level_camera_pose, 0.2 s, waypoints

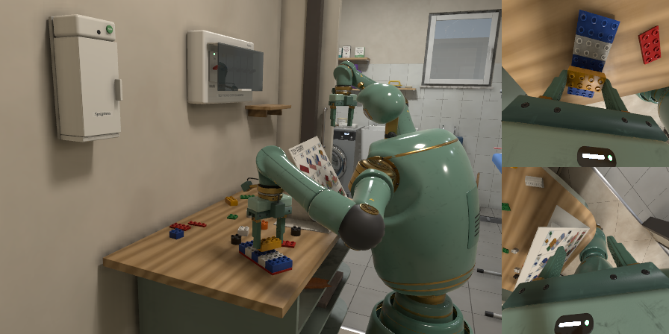R 384 136 1636, 0 100 -1, 90 0 44, 77. L 55 393 964, -1 100 -1, 84 1 54, 62. Base. Camera 1276, 0 20 98, 100 -2 0
R596534659500600499590500544077 L514598491499600499584501554062 B500500500

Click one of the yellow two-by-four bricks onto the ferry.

L514599491499600499584501554053
